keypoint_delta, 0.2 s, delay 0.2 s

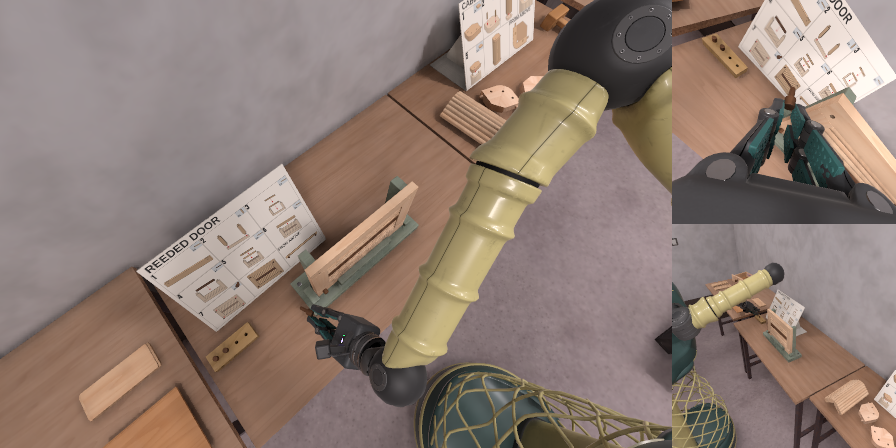R -49 698 79, -55 70 44, 36 -28 89, 12. Base. Camera 952, -3 92 39, 100 3 0

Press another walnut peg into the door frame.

R526527518500472544505487516
